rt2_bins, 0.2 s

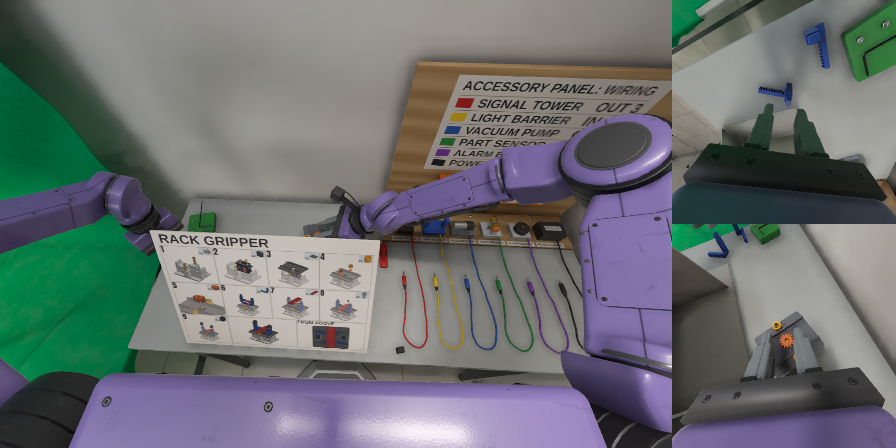R 479 49 930, 16 71 -68, 98 -22 0, 28. L 405 393 931, -12 -17 -98, 83 -55 0, 31. Base. Head 1 58. Camera 120 3 1537, 54 1 -84, 3 -100 0

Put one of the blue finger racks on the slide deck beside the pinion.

0 115 96 138 126 128 128 178 128 128 128 128 128 128 172 128 128 128 128 128
